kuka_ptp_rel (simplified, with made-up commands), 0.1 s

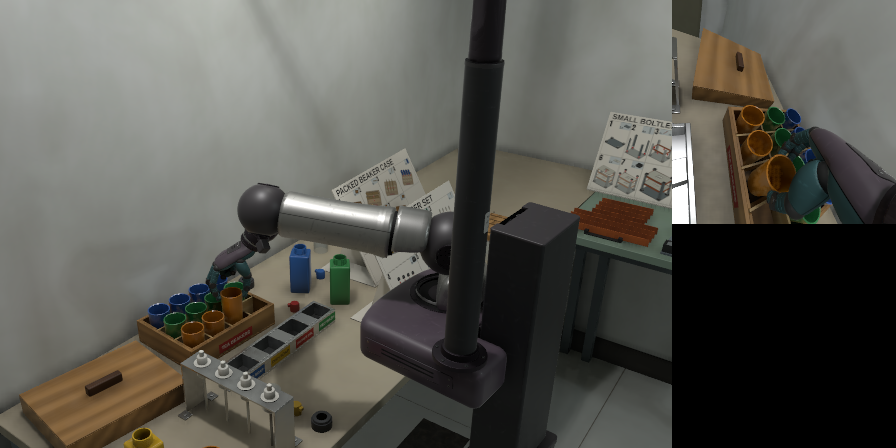R joints -30 84 -63 81 -62 -72 72, 648 33 126, 0 0 -100, 70 71 0, 46, tips 15 16 124, 24 77 125, 6 77 125, -10 43 56, -22 42 51. Torso joints 878. Base. Camera -519 1003 1026, 59 -69 -43, -76 -65 0

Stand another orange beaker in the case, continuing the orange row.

PTP_REL {A1 0.27, A2 0.70, A3 0.62, A4 -0.41, A5 0.56, A6 0.50, A7 -0.52}
GRIP(31.1)
